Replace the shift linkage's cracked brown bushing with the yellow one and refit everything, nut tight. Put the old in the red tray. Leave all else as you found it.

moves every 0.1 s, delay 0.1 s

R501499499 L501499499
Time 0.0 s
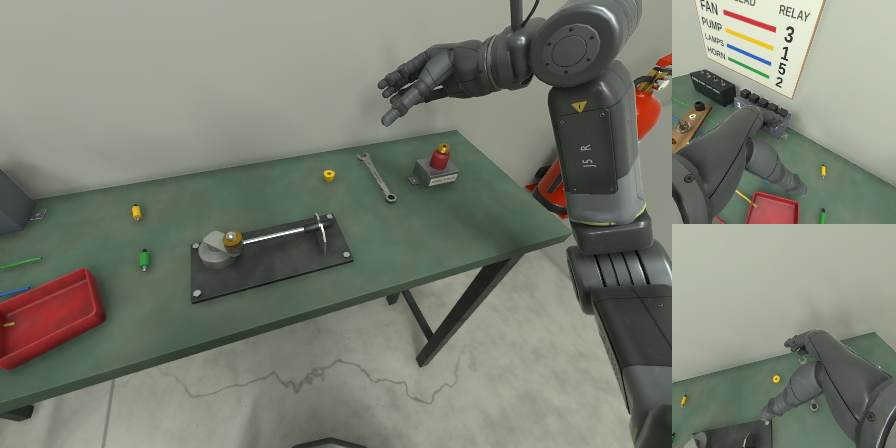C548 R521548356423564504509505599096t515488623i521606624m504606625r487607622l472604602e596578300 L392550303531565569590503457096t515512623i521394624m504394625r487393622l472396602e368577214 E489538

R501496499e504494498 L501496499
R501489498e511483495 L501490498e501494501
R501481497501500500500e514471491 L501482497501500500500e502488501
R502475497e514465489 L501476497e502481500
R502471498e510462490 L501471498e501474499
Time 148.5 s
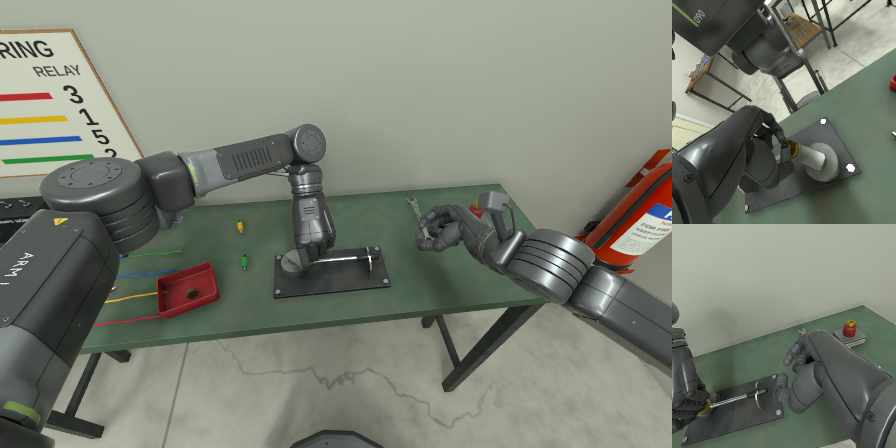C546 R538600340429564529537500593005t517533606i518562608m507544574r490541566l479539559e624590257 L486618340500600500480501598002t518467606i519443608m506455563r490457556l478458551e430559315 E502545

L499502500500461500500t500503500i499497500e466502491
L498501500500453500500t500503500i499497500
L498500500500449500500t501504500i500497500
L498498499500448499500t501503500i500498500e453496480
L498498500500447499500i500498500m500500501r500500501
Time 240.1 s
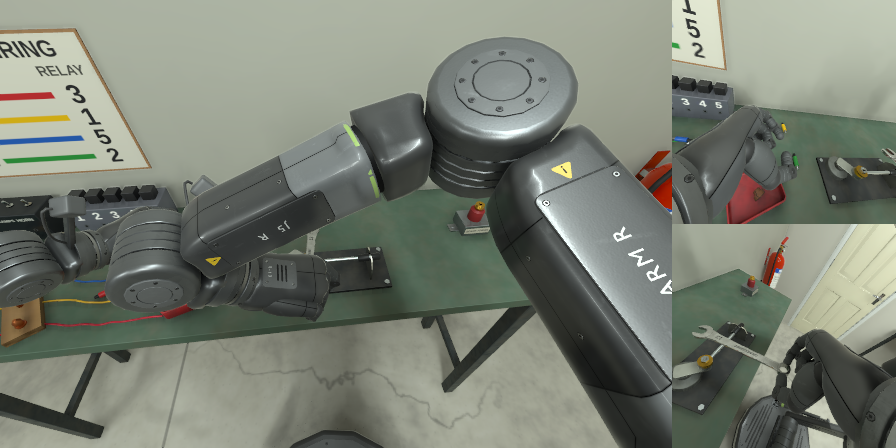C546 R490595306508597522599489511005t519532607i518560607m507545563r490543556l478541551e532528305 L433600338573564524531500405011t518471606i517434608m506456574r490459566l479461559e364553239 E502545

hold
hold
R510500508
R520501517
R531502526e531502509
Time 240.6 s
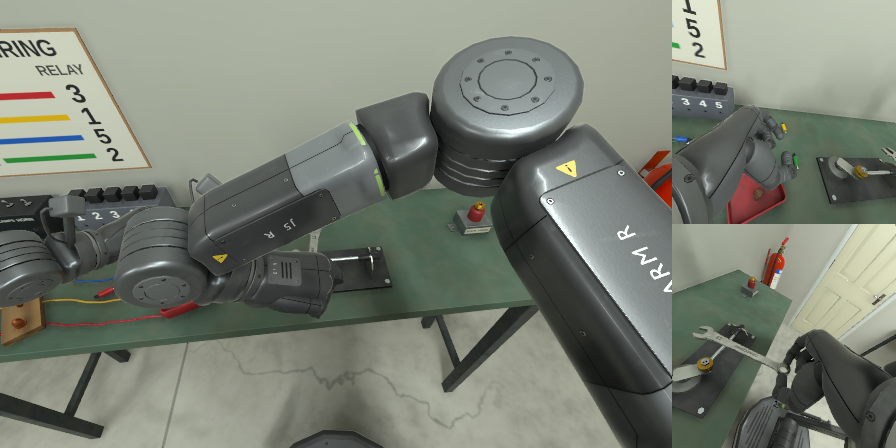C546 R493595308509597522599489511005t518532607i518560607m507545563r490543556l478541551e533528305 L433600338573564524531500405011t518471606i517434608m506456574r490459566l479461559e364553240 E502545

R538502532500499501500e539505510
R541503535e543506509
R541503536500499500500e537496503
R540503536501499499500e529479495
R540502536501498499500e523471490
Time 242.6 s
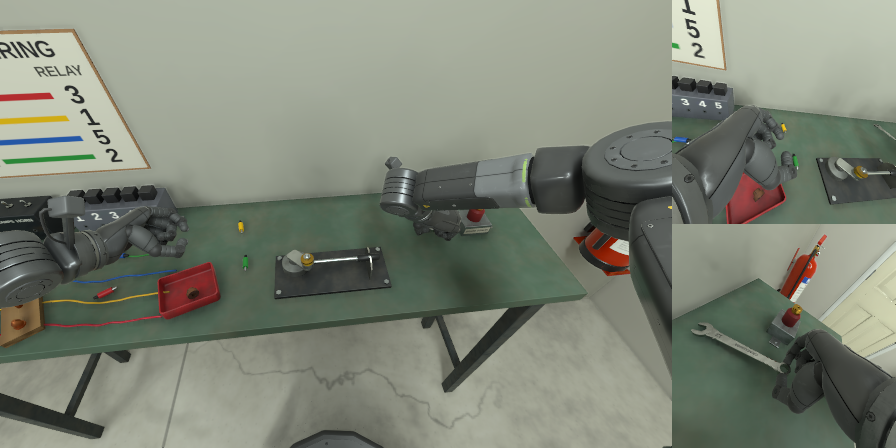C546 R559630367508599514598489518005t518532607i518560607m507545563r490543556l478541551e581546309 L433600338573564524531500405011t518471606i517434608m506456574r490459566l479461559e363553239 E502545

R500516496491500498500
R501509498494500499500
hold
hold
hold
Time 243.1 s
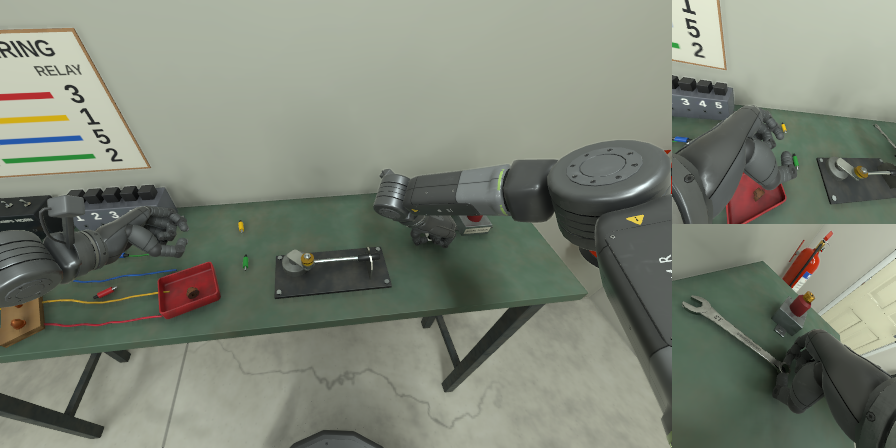C546 R559636365511599502598489519005t518533606i518560607m507545563r490543556l478541551e576552310 L433600338573564524531500405011t518471606i517434608m506456574r490459566l479461559e363553239 E502545

hold
hold
hold
R500499499
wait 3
Rt500511495i503487493
Rt499500500i500499500
Rt500499500i499501500
Rt501498500i498502500
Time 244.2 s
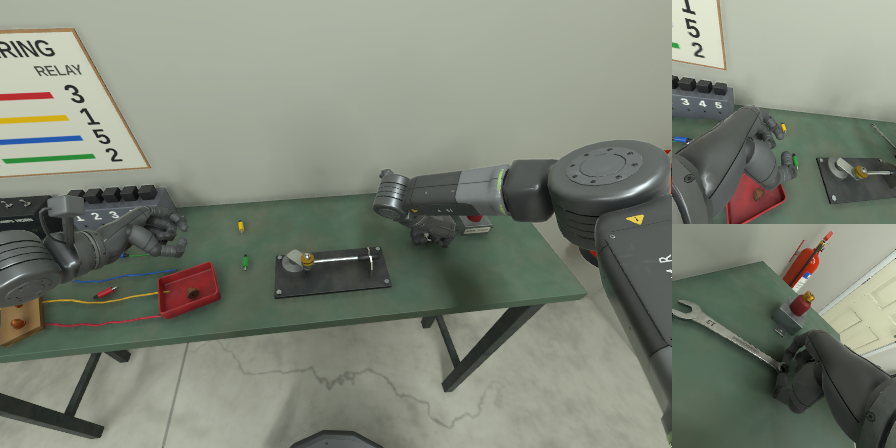C546 R559636365511599502598489519005t518532606i520560608m507545563r490543556l478541551e576552310 L433600338573564524531500405011t518471606i517434608m506456574r490459566l479461559e363553239 E502545

Ri499501499
R501499499t500497500i500502499
Rt499492501i499507499m500499504r500498503l500499503
Rt499491502i499507500m500499506r500497504
Rt499491501m500500506r500498507l501498506
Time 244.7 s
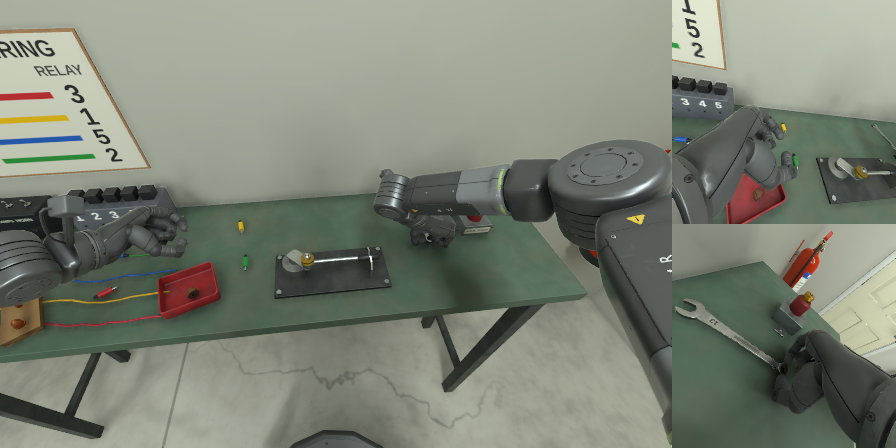C546 R559636365511599502597489519011t518528606i518565607m507545564r490543557l478541551e576552310 L433600338573564524531500405011t518471606i517434608m506456574r490459566l479461559e363553239 E502545

Rt499494500i500501501m500500506l501499503
Rm500500505r500500504
Rm500499504l500500502
Rr500500502
Rt500500501r500500502
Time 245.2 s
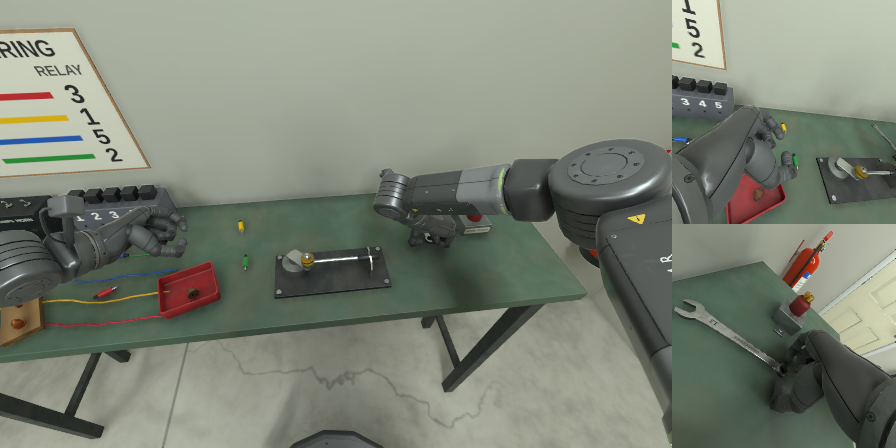C546 R559636365511599502598489519021t516521606i517569608m507544573r490540564l478539557e576552310 L433600338573564524531500405011t518471606i517434608m506456574r490459566l479461559e363553239 E502545

R501499499m500500501l500500502
R501497499t500501501
R501494499l501500501
R501490499t500502500l501500501
R501484499t500502500
R501478500
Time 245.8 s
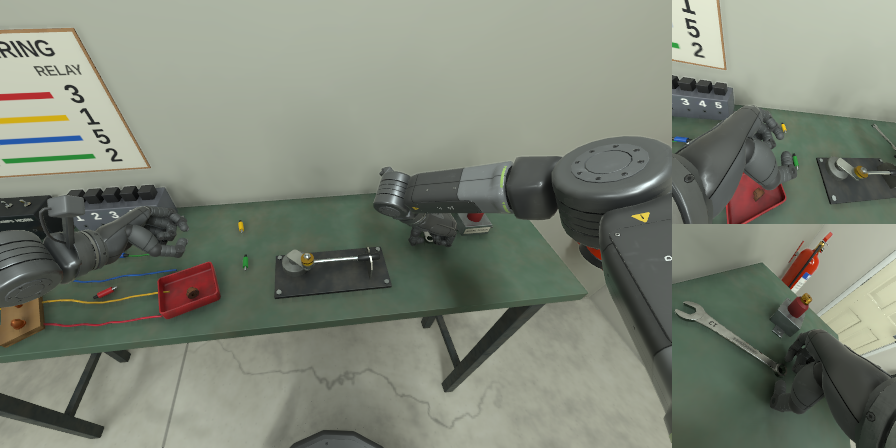C546 R559634365511599502597489519019t517522607i517569608m507543574r490540566l479539559e577550310 L433600338573564524531500405011t518471606i517434608m506456574r490459566l479461559e363553239 E502545

R501471499504499501500
R501465497510499502500
R502461496514498503500
R502461495516498504500
R501463490516498504500
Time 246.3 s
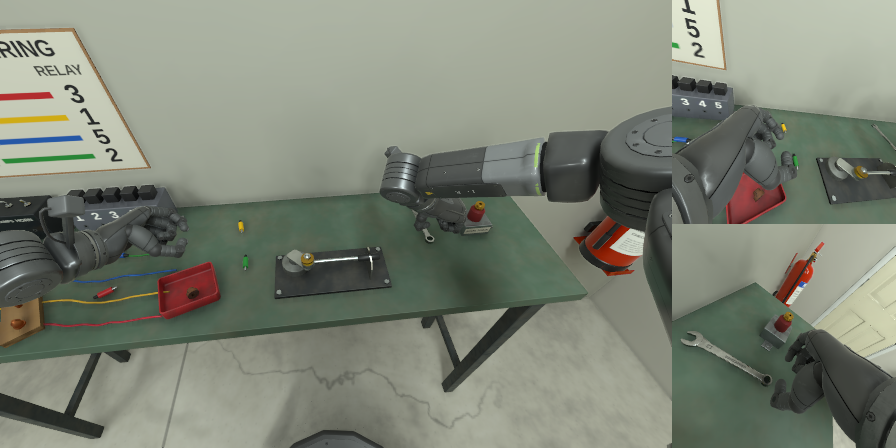C546 R559619365509599514597489519018t517523607i517569608m507543574r490540566l479539560e583540307 L433600338573564524531500405011t518471606i517434608m506456574r490459566l479461559e363553239 E502545

R501469481516499503500
R501479473516499503500
R501491469514498503500
R500498472511498503500
R500502477509499502500
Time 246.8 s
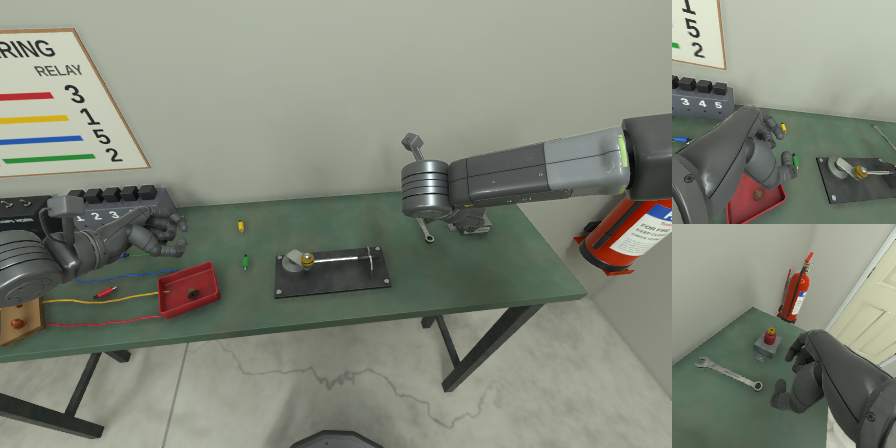C546 R559606356502591541597489519018t517523607i517569608m507543574r490540566l479539560e595531300 L433600338573564524531500405011t518471606i517434608m506456574r490459566l479461559e363553239 E502545

R501502486506500501500
hold
R501500499
hold
hold
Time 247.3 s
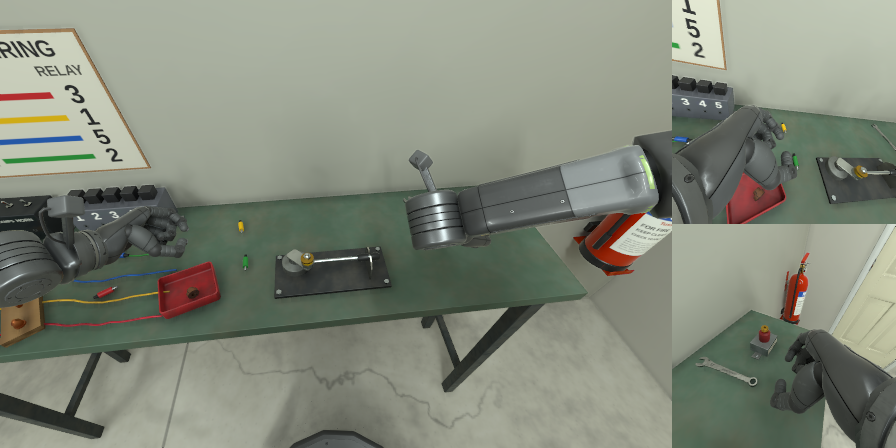C546 R558606350500587549598489519018t517523607i517569608m507543574r490540566l479539560e598532299 L432600338573564524531500405011t518471606i517434608m506456574r490459566l479461559e363553239 E502545

hold
hold
hold
hold
hold
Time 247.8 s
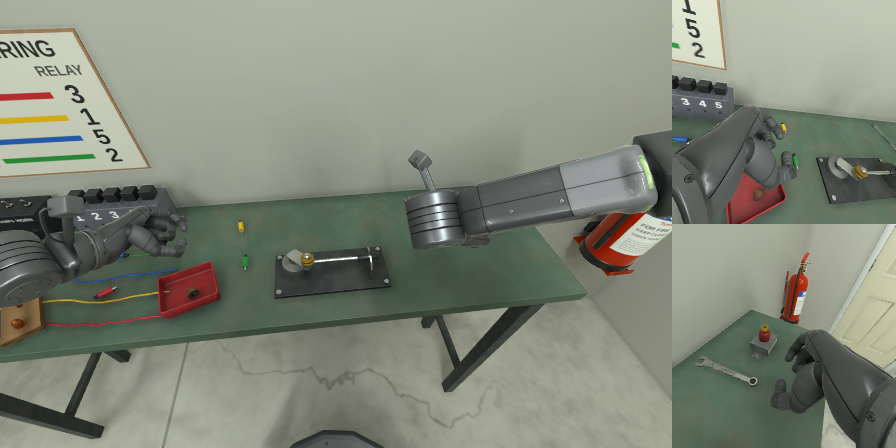C546 R558606350500587549597489519018t517523607i517569608m507543574r490540566l479539560e597532299 L432600338573564524531500405011t518471606i517434608m506456574r490459566l479461559e363553239 E502545

hold
hold
hold
hold
hold
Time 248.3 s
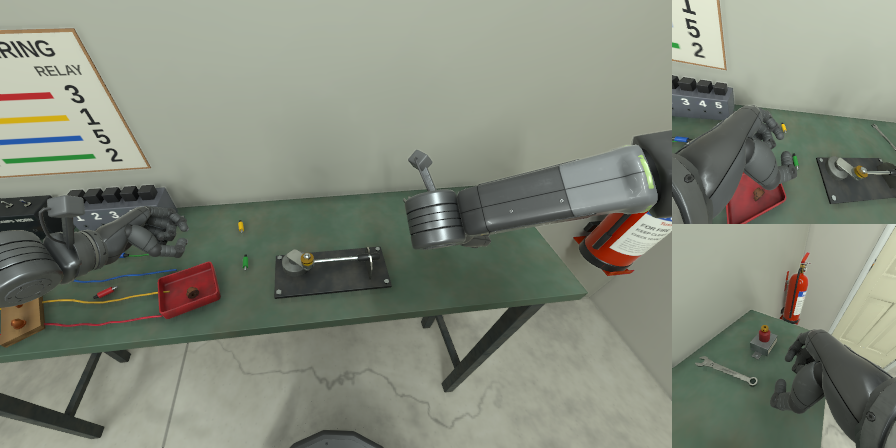C546 R558606350500587549597489519018t517523607i517569608m507543574r490540566l479539560e597532299 L432600338573564524531500405011t518471606i517434608m506456574r490459566l479461559e363553239 E502545

done
